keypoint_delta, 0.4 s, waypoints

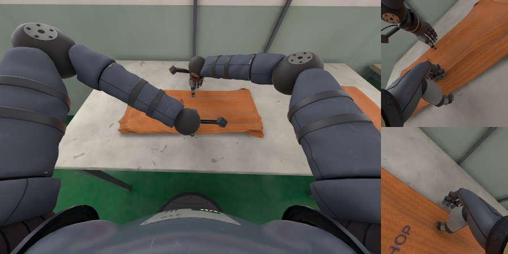R 15 466 574, -1 100 -1, 3 1 100, 51, tips 15 14 125, 21 80 125, 4 80 125, -13 81 122, -28 83 109. L 8 462 319, 0 100 4, -3 4 -100, 52, tips 15 -13 124, 21 -80 125, 4 -81 125, -13 -81 122, -28 -83 109. Base. Head 0 55. Camera 493, 0 82 57, 100 0 0

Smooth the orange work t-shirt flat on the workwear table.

R500508500500500504500500495t500500500i500500500m500500500r500500500l500500500 L500506500500500496500500505t500500500i500500500m500500500r500500500l500500500 E499500
